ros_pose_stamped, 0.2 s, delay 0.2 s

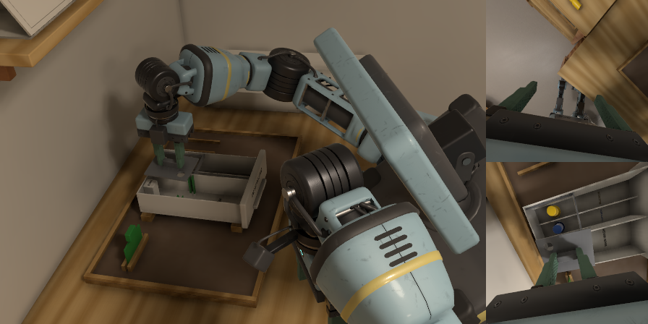R 551 -454 137, 1 -5 -100, -87 50 -3, 35. L 412 131 282, 0 0 -100, 0 -100 0, 110. Base. Camera 586 615 903, -14 -79 -60, -97 23 -7
right_pose: {position: {x: 0.5508, y: -0.4535, z: 0.1373}, orientation: {x: 0.501, y: -0.865, z: 0.025, w: 0.009}}
right_gripper: {position: 0.0348}
left_pose: {position: {x: 0.4120, y: 0.1314, z: 0.2816}, orientation: {x: 1.000, y: 0.001, z: 0.000, w: 0.001}}
left_gripper: {position: 0.1100}
base: {forward: 0.0000, left: 0.0000, turn_left: 0.000}

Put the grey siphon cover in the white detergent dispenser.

right_pose: {position: {x: 0.5347, y: -0.5159, z: 0.1198}, orientation: {x: 0.519, y: -0.854, z: 0.034, w: 0.016}}
right_gripper: {position: 0.0000}
left_pose: {position: {x: 0.4120, y: 0.1314, z: 0.2818}, orientation: {x: 1.000, y: 0.001, z: 0.000, w: 0.000}}
base: {forward: -0.0001, left: 0.0000, turn_left: 0.000}
